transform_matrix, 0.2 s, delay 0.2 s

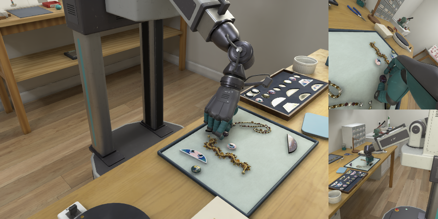R 544 -170 752, 1 -3 -100, 27 -96 3, 11, tips 17 26 104, 17 70 105, 6 36 87, -8 31 78, -18 32 70. Base. Camera 895 -716 1234, -62 57 -53, 67 74 0
matrix: 0.962 0.274 0.014 0.544 0.274 -0.961 -0.031 -0.170 0.005 0.033 -0.999 0.752; gripper: 0.011; thumb: 0.017 0.026 0.104; index: 0.017 0.070 0.105; middle: 0.006 0.036 0.087; ring: -0.008 0.031 0.078; little: -0.018 0.032 0.070
base: 0.000 0.000 0.000

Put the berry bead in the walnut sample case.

matrix: 0.961 0.274 0.013 0.544 0.275 -0.961 -0.031 -0.169 0.004 0.033 -0.999 0.752; gripper: 0.004; thumb: 0.018 0.031 0.104; index: 0.018 0.065 0.105; little: -0.018 0.033 0.071
